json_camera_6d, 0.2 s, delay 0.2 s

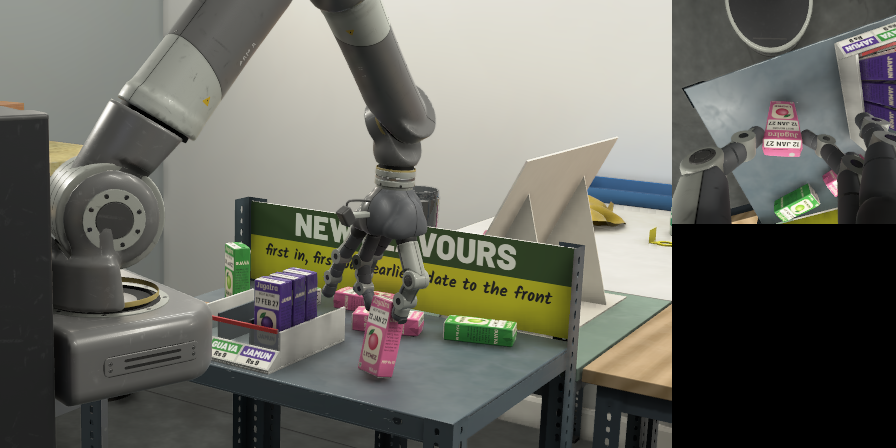R 73 116 1683, -7 98 20, -59 -20 78, 46, tips 0 -38 176, 30 100 174, 0 32 178, -30 99 174. Base. Camera 560, 3 -98 -20
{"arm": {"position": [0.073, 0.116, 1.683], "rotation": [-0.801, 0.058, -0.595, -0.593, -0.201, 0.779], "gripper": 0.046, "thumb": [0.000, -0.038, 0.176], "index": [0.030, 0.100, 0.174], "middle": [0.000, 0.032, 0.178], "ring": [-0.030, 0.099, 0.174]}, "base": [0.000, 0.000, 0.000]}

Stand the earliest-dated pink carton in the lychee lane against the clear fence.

{"arm": {"position": [0.072, 0.115, 1.682], "rotation": [-0.801, 0.036, -0.597, -0.591, -0.200, 0.781], "gripper": 0.032, "thumb": [0.000, -0.032, 0.175], "index": [0.030, 0.100, 0.174], "middle": [0.000, 0.023, 0.176], "ring": [-0.030, 0.099, 0.174]}, "base": [0.000, 0.000, 0.000]}
